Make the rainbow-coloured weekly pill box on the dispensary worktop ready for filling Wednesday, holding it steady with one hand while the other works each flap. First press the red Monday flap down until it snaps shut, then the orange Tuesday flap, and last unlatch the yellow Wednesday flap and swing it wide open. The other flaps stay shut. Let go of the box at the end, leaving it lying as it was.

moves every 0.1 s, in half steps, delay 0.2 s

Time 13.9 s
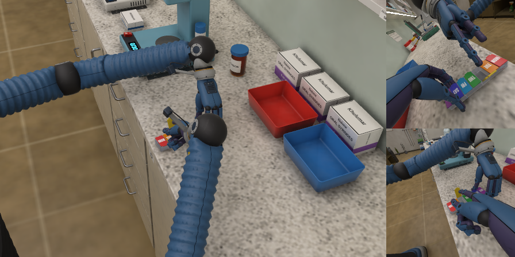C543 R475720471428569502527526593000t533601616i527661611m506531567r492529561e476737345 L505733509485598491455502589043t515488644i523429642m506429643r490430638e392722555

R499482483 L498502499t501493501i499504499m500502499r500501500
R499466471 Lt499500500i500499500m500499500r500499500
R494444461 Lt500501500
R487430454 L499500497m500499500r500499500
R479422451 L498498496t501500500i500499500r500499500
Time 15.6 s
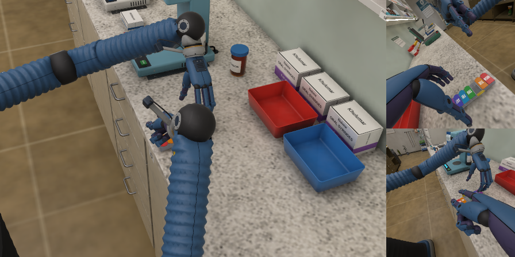C543 R466694449428569502527526593000t533601616i527661611m506531567r492529561e478727331 L491708508486599491455502589098t515515643i523402642m506401643r489401638e387712562

L454478497t500500499
L475488498
hold
hold
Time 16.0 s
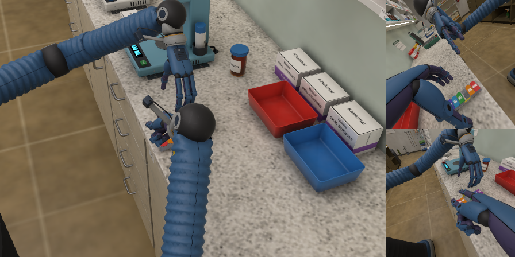C543 R466694449428569502527526593000t533601616i527661611m506531567r492529561e479727331 L482703508485599491455502589099t515516641i523402642m506401643r489401638e381711566

hold
hold
hold
hold
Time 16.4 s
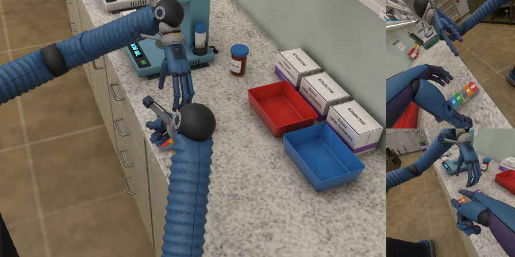C543 R466694449428569502527526593000t533601616i527661611m506531567r492529561e479727332 L482703508485598491455502589099t515516641i523402642m506401643r489401638e381711566

hold
hold
hold
hold
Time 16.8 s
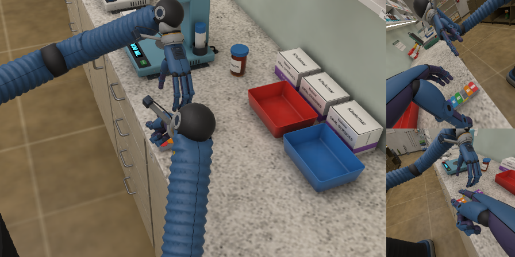C543 R466694449428569502527526593000t533601616i527661611m506531567r492529561e479727332 L482703508485598491455502589099t515516641i523402642m506401643r489401638e381711566

hold
hold
hold
hold
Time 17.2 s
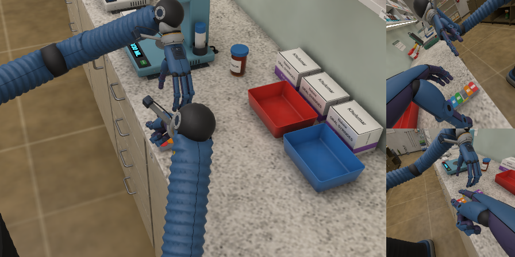C543 R466694449428569502527526593000t533601616i527661611m506531567r492529561e479727332 L482703508485598491455502589099t515516641i523402642m506401643r489401638e381711566

done
